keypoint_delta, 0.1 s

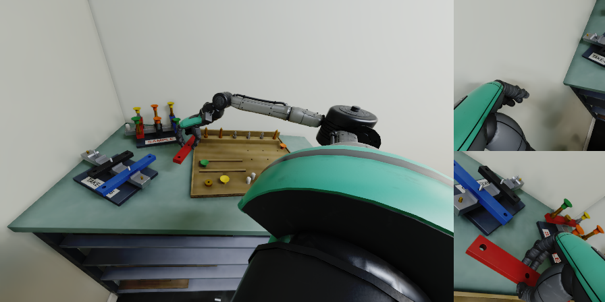R -111 338 487, -6 100 1, -97 -6 22, 23, tips 15 29 124, 23 67 125, 6 67 125, -10 42 56, -22 42 51. L -346 111 -4, -1 100 0, 82 0 -58, 96, tips 15 12 123, 21 -106 124, 4 -106 125, -13 -107 122, -28 -104 102. Base. Head -55 31. Camera 1303, 6 58 81, 99 -11 0

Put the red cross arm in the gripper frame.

R444491489492499502520503497t502516495i499492498m500493497r500500500l501499501 L500500500500500500500500500 B500500500
